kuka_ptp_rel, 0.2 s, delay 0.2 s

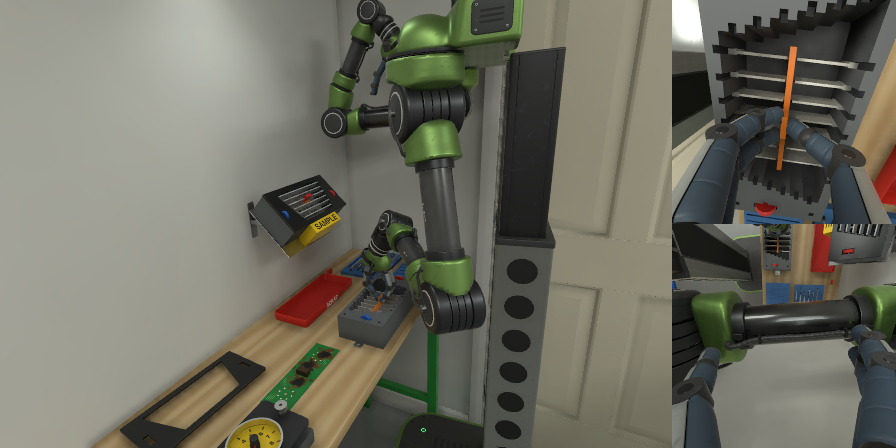R joints 2 80 130 1 111 -1, 253 -229 1514, 0 0 -100, 100 0 0, 126, tips 0 -75 146, 12 74 147, -12 74 147. L joints -58 -26 131 -27 -82 -130, 248 36 921, -8 1 -100, 99 -11 -8, 1, tips 0 10 146, 12 -9 147, -12 -9 147. Torso joints 708. Base. Camera -54 969 1471, 40 -86 -31, -92 -40 -7

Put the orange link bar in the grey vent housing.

L: PTP_REL {A1 -0.01, A2 0.01, A3 0.06, A4 0.00, A5 -0.07, A6 -0.03}
L: GRIP(10.6)
L: SET_thumb({thumb_x 0.0, thumb_y 3.5, thumb_z 0.2})
L: SET_index({index_x 0.0, index_y -3.4, index_z 0.3})
L: SET_middle({middle_x 0.0, middle_y -3.4, middle_z 0.3})
